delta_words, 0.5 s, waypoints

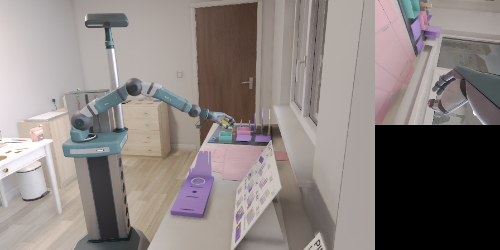R 232 438 1442, 70 56 -44, 63 -20 75, 19, tips 15 30 124, 21 64 125, 4 64 125. Base. Camera 669, -1 28 96, 100 5 0

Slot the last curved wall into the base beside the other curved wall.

R right 0 close 1t500500500i500500500m500500500 B340508442
